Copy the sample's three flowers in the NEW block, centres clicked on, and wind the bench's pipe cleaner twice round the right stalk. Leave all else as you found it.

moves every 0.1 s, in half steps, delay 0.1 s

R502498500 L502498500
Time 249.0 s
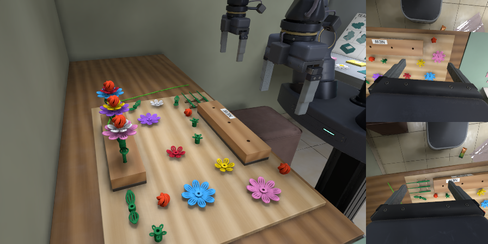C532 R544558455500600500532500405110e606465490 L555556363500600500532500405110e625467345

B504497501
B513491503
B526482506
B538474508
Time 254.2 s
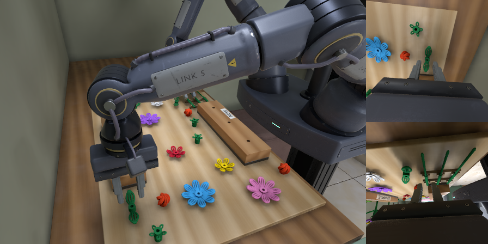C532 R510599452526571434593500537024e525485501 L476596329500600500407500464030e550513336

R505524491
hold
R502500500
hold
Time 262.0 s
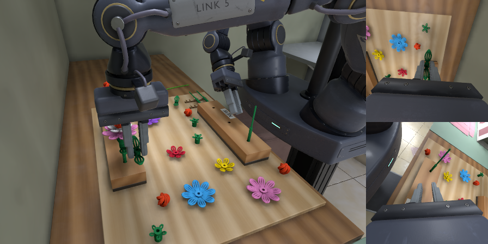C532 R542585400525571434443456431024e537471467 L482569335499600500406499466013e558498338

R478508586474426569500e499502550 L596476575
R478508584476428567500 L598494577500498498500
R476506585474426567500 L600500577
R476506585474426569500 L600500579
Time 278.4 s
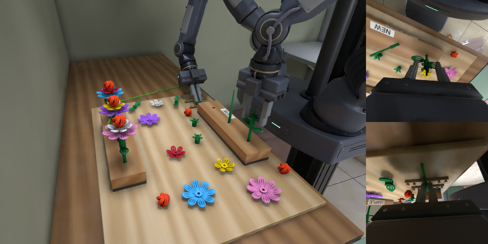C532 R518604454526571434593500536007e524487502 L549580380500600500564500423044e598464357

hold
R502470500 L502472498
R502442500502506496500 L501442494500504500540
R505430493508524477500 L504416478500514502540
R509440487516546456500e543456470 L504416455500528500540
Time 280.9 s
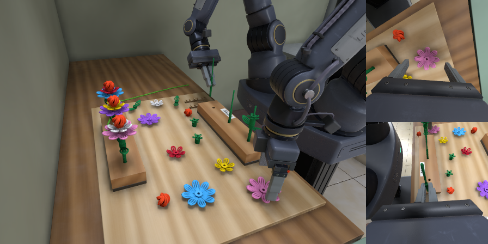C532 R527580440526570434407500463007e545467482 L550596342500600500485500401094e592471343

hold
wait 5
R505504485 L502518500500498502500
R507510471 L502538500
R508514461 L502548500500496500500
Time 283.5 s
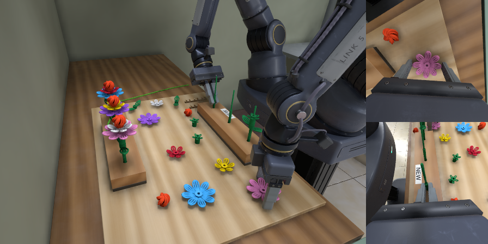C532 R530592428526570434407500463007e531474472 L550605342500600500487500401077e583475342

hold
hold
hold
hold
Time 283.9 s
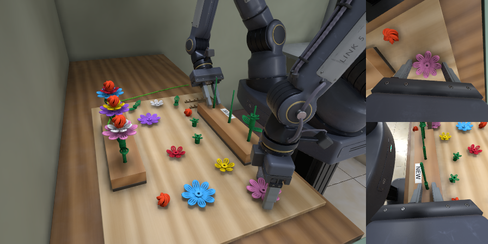C532 R530593428526570434407500463024e530475472 L550605342500600500487500401077e583475342

hold
R494482517 L500474502500498500500
R487468531500494504506 L502446504500496500500
R480470540499468514500e523484506 L505418512500486502500
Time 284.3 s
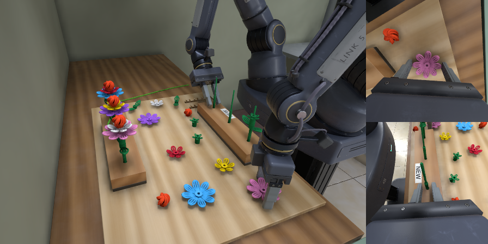C532 R529592429526570434407500463024e531474473 L550604342500600500488500401077e584475343

R474486539496438526500e501500490 L510404521500472500500
R469502533495416535500 L514402537500452500500
R467510531496408539500 L519406550502432500500
R467510531496408539500 L526422562502416500500
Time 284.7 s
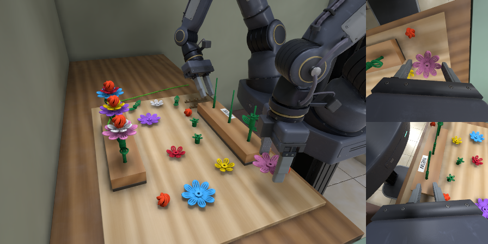C532 R524589437537574445429485432030e533473472 L551585346500600500507500400077e602467348

R465512531496406541500 L529434568502406500500
R461512532494404541500 L529442572500404500500
R459512532494404541500 L527448568500408500500
R459512530496406541500e505498485 L523460554502424500500
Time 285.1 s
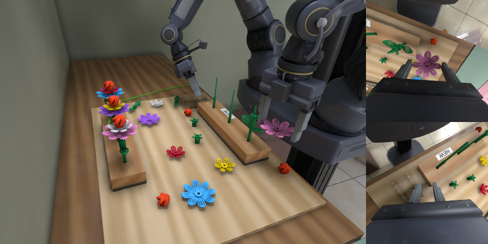C532 R516591443544585470493470405030e531475469 L556571360499600500565500424077e618464352

R457510530496406541500e509494487 L518470540502442500500
R454510528496406541500 L510484523502468498500
R452510529494406541500
R454510526494408539500 L502498502500498500500
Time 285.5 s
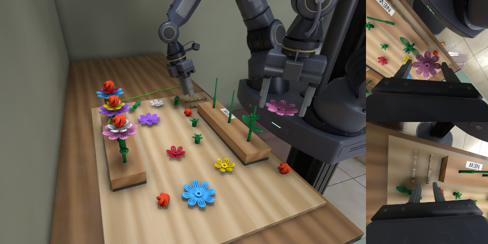C532 R507594449530595493561475425030e532474468 L560565368500600500590500456077e624464352

R456508524496412539500
R462506518497426532500
R473504513498444524500
R487502507499470512500
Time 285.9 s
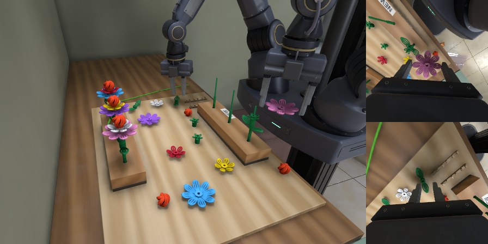C532 R497596454506600500597494477030e534472471 L560564368500600500590500457077e624464352

hold
hold
hold
hold
hold
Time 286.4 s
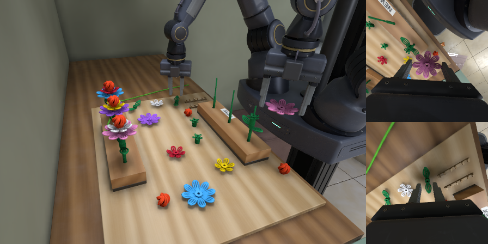C532 R495596454501600500600499490030e535472473 L560564368500600500590500457077e624464352

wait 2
R502518502500496502500 L487502515
R502536502498494502500 L475502531
R502546502498494500500 L464504542
R504540504500494500500 L464504544
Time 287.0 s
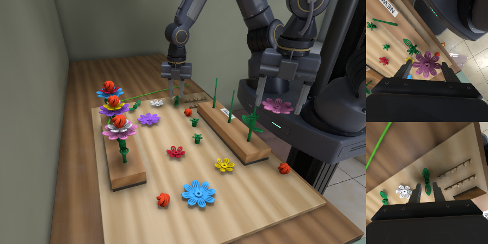C532 R496600455500600500600500492030e532474472 L557565371500600500590500457077e620464353

R504524502 L468504539
R502508502500498500483 L473502533
L484504520
R502498500 L495508509
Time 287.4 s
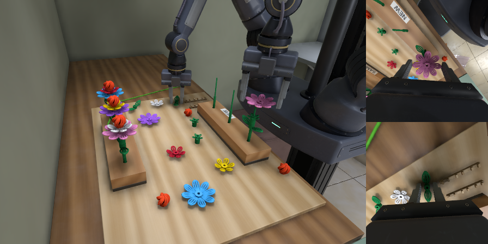C532 R496605455500600500600500495030e528477470 L550566379500600500590500457077e610463356

L500512502
L502514500
L504510500
hold
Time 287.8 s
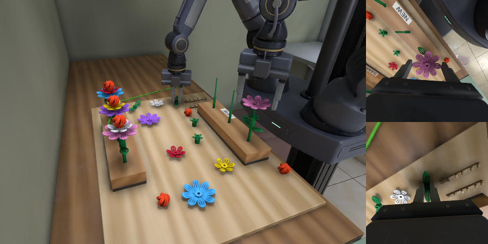C532 R496605455500600500600500495014e528477470 L549568380500600500590500457077e607463357

L502500500
hold
hold
L502510500
L502522500
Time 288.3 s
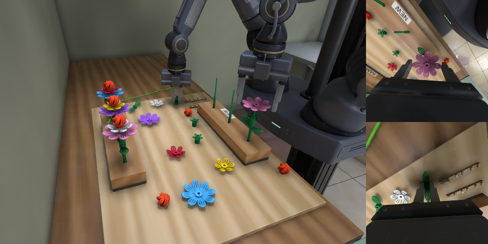C532 R496605455500600500600500495013e528477470 L549569380500600500590500457077e607463357

L502528500
L502524500500500500517
L502514500
hold
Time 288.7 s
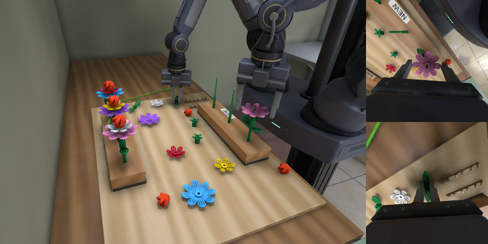C532 R496605455500600500600500495013e528477470 L549574380500600500590500457077e603463358

hold
hold
hold
R502472500 L500470502500502500500
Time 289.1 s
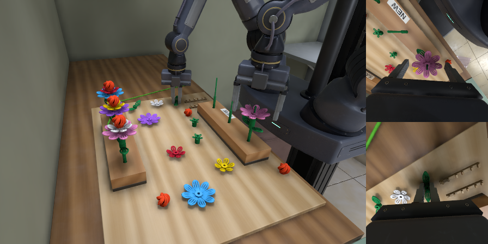C532 R496605455500600500600500495013e528477470 L549574380500600500590500457094e603463358

R502444500 L490444503500506500460
R504414500 L461440512500526500460
R508398497500498500500 L428458521500546500460
R517390488500494500500 L404496527500560500500
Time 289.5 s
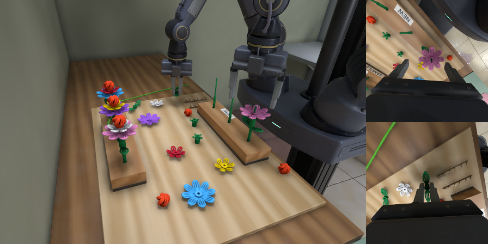C532 R496593455500600500600500495013e535472474 L543565381500600500585500447094e605463357

R532394479500490500500 L398534530500562500500
R551408465500486500500 L404560527500560502462
R566424454500482500500 L416570524500554502500
R579440444500478500500 L429588519500544502500
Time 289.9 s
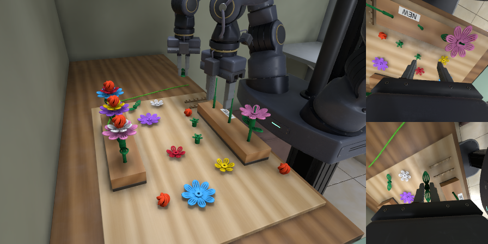C532 R503573450500600500600500503013e552465484 L523572387500600500555500417054e585467361

R587454440500474500500 L447598515500532502500
R589466439502474498500 L473586507500518502500
R592468435502472498500 L490570503500510502500
R592472435500474500500 L500538500
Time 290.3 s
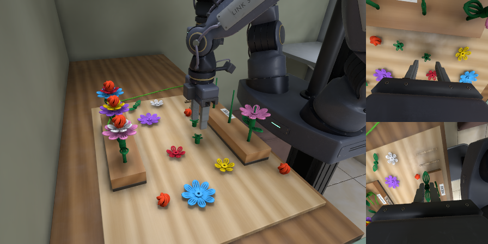C532 R521563437500600500598500521013e561463490 L513590390501600500537500407044e566477364

R585480442498476500500 L502512500
R562504458498482498500
R536528476500490498500
R515528491
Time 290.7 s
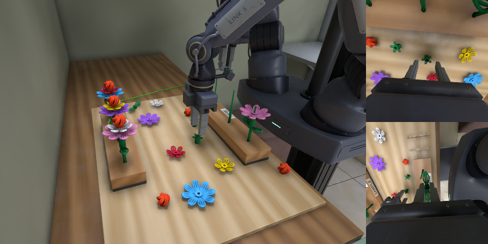C532 R536562427499600500594501535013e563463490 L513594390500600500536500407044e563480365

hold
R502500500
hold
hold
hold
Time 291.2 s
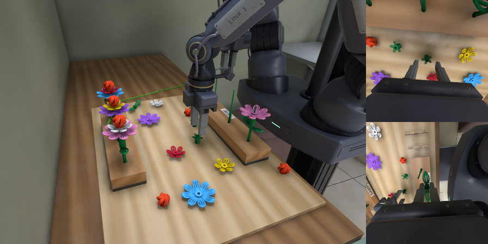C532 R537565427500600500593500536013e562462487 L513594390500600500536500407044e563480365

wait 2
R486502505 L504520502500486500500
R473504511 L504540502500476500500
R467506511 L502550502500482500500
R471504511 L502546502
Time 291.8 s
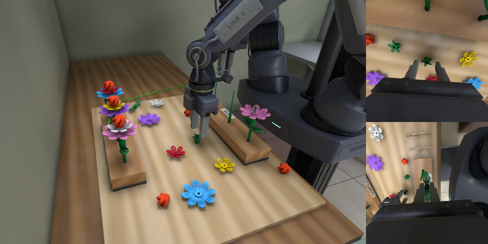C532 R534565427500600500593500536013e561463486 L514598390500600500544500410044e561481367

R483504508 L502528500
R494508503 L502510500500500500485
R502514500
R504516500e498498484
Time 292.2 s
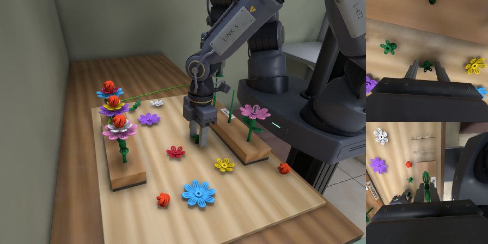C532 R529566429500600500593500536013e560463485 L514604390500600500547500412044e557484368

R504510500
hold
hold
L502500500
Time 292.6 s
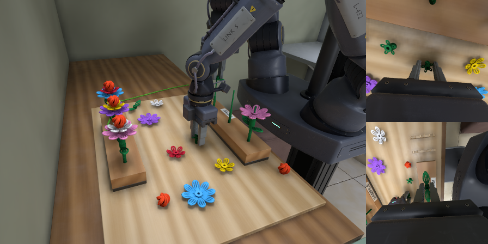C532 R530569429500600500593500536013e559462483 L514604390500600500547500412030e557484368

hold
hold
R502518500 L502500500500500502497
R502538500 L502500500500500502496
R502550502 L502500500500500500509
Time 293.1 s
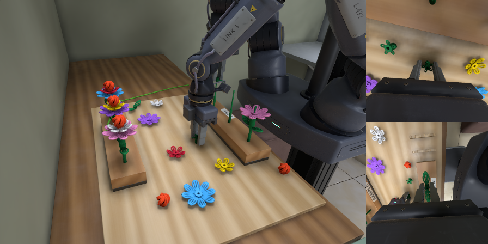C532 R530571429500600500593500536013e559462483 L514604390500600500547500412029e557484368

R500552500
R502548500
R502542500500500500517
R502524500
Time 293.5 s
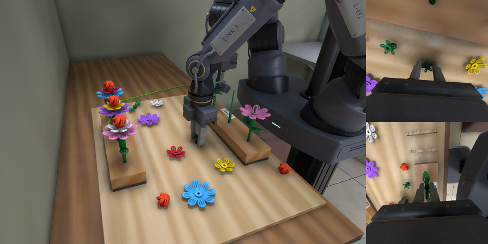C532 R529582429500600500593500536013e554463475 L514604390500600500547500412028e557484368

hold
R502498500
hold
R502500500
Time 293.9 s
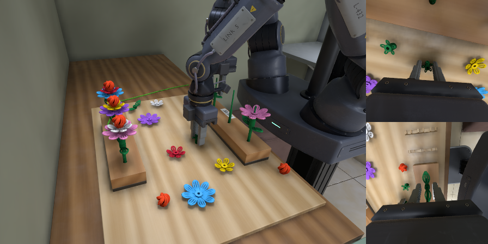C532 R529584429500600500593500536030e552464472 L514604390500600500547500412029e557484368

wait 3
R502470500
R500440500500502500500
R494412503500508500500
R483406510500518500538
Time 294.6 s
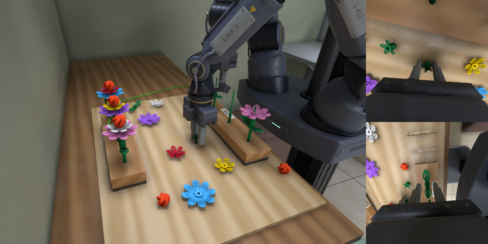C532 R529578429500600500594500535030e555463477 L514604390500600500547500412029e557484368

R454428520500544500500
R425468531500572500500 L502494500
R409514535502586500500 L502472504
R409546537502586500500 L505446512500504500500
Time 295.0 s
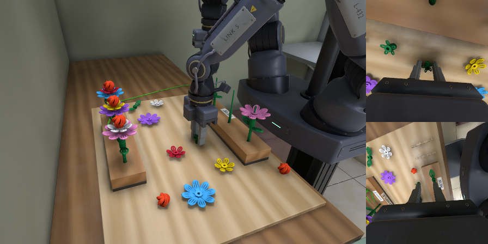C532 R520565432500600500600500507038e559463485 L514604390500600500547500412028e558484368

R415562536500582500500 L513428533500512500500
R413566536500582502500 L521420554500520500500
R413568534500582502500 L525416570500524500500
R415568534500580502500 L527418574500526500500
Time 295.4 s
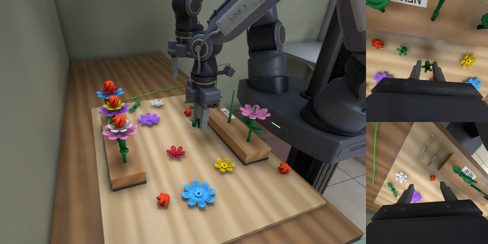C532 R501576440501600500586499449068e548465475 L516591396500600500540500408029e565477369

R415566534500580502500e428540443 L527418578500528500500
R417564534500576502500 L528418580500528500500
R434552526500562502500 L527422576500526500500
R450540521500548502500 L527426574500526500500
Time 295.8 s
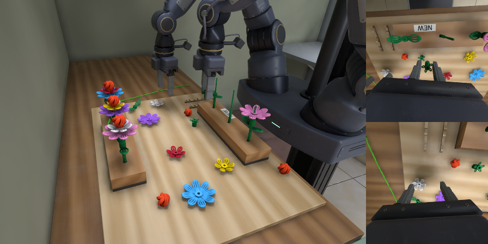C532 R484590447500600500545500411068e534473464 L521574412499600500521500402029e573471373

R473520511500526502500 L524450558500520498500
L516476541500514498500
L508494521
hold
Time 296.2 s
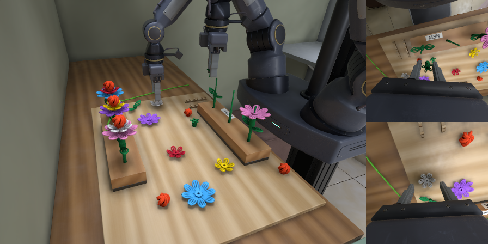C532 R476595450500600500524500403068e528478461 L525563424500600500507500400029e576470376

R504498498500500500500 L502500500
hold
hold
R502498500
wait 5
R502516500 L513502507
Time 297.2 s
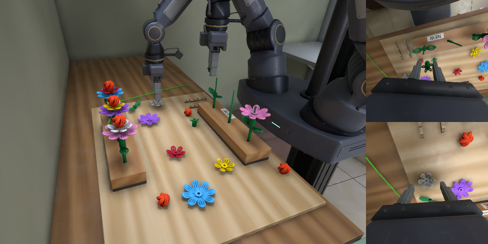C532 R477595449500600500524500403068e528478461 L525563425500600500506500400029e576470377

R502536502500498500500 L523504514
R504546502500496500500 L528504517
R504540502 L523504514
R504524500500498502500 L515506509
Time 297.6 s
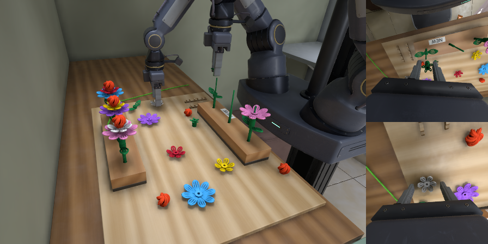C532 R477602450500600500526500403068e524481460 L529564428500600500506500400029e577469378

R502508500500498500479 L508508503
L504512500
L502516500
hold
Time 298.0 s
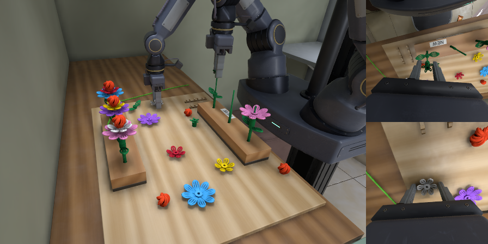C532 R477605450500600500526500404055e522483459 L530567429500600500506500400029e577469379

L502504500
hold
hold
hold
L502522498
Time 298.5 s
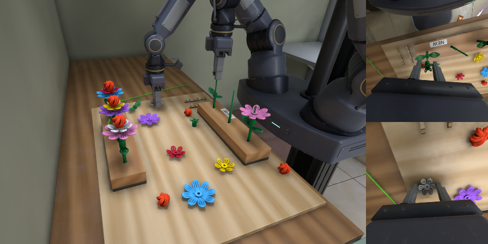C532 R477605450500600500526500404048e522483459 L530568429500600500506500400028e576470379

L502548498
R502498500500500502497 L502560498
R502498500500500502496 L502552500500500502515
R502498500500500500509 L504534500
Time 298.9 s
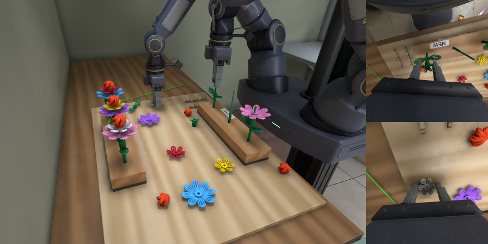C532 R477605450500600500526500404048e523483459 L530576429500600500506500400029e572472381

hold
hold
hold
hold
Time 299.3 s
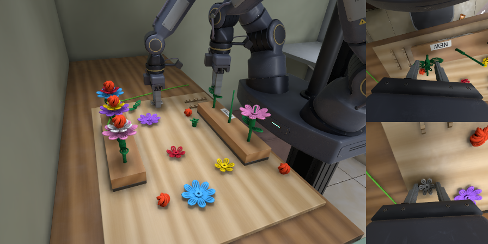C532 R477605450500600500526500404047e522483459 L530580429500600500506500400044e571473383

hold
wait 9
L502470498
L501440492500500500540
L497416470500498500540
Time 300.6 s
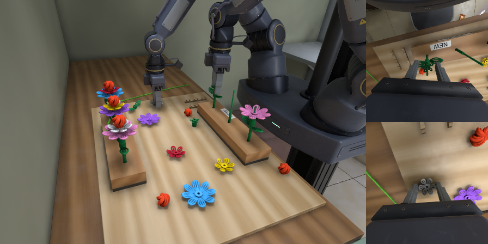C532 R477605450500600500526500404047e523483459 L530578429500600500506500400044e572472382

L491418445500496500540
L484448415500496500540
R502494498 L480490395500494500529
R507470493 L479522387500494500500
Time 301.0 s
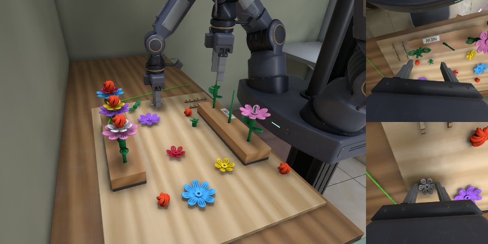C532 R477605450500600500526500404047e522483459 L528563418499600500508500400079e580468372

R517446484 L479536389500494500500
R540438460 L481542389500494500500
R564446436 L479544389498494500500
R581452420 L479544389498494500500
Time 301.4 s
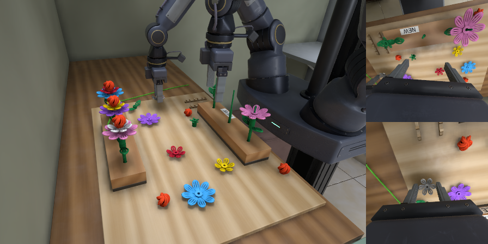C532 R480596446500600500526500404047e529477459 L523570396500600500512500401094e581469363

R584454416 L479544389500494500500
R582456416 L479542389500492500500
R582456416 L479542389500492500500
R581458418 L478542394500494502500
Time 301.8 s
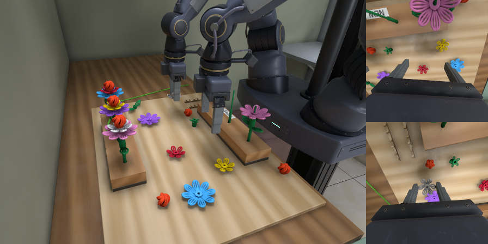C532 R497587429500600500526500404047e543470455 L519579372500600500517500401094e578472355

R582456416 L478544392498494502500
R581458418 L478542394498494500500
R581458418 L480542397500494500500
R583456418 L484542421
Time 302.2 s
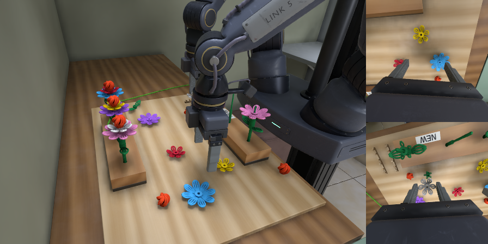C532 R513578412500600500526500404047e555466452 L514588350500600500522500402094e574478346

R583456418 L491540451498496502500
R583456418e550498473 L496524478
R577460422
R564466436 L500498502500500500500
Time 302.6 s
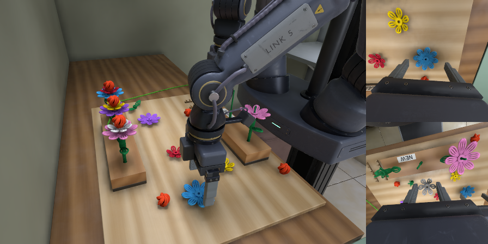C532 R530569395500600500526500404047e566464448 L512596338500600500524500403094e570484341

R550474451
R528486475
R511494493
hold
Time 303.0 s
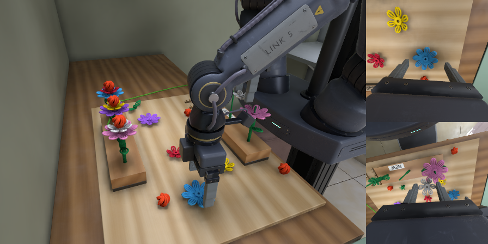C532 R541564384500600500526501404047e571465444 L512596338500600500524500403094e570484341

hold
hold
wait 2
R500500504 L500498504
hold
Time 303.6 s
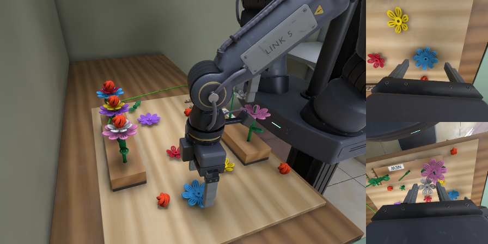C532 R541564384500600500526500404047e571465444 L512596338500600500524500403094e570484341

L500498504
R500498502
hold
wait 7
R518502494 L500516504500504500500
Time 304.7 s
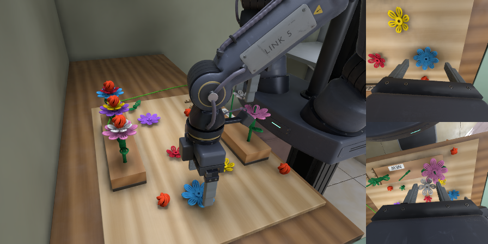C532 R541564384500600500526500404047e571465444 L512596338500600500524500403094e570484341

R533504485 L501536506500506500500
R542506480 L503546506500508500500
R536504480 L502540504500508500500
R523506490 L502524502
